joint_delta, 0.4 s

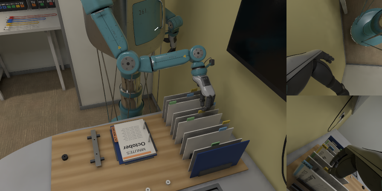R joints 34 4 -46 82 -15 -92 75, 514 -99 948, 5 -3 -100, 83 -56 6, 7, tips 15 36 124, 21 58 125, 4 58 125. L joints -46 22 -4 133 1 -103 24, 15 319 888, -80 14 -59, -60 -29 74, 96, tips 15 12 123, 21 -106 124, 4 -106 125. Torso joints 456. Base. Camera 728 -795 1592, -47 59 -66, 77 63 2

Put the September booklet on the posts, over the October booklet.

R490495496458490542518501t500500500i500500500m500500500 B500500500
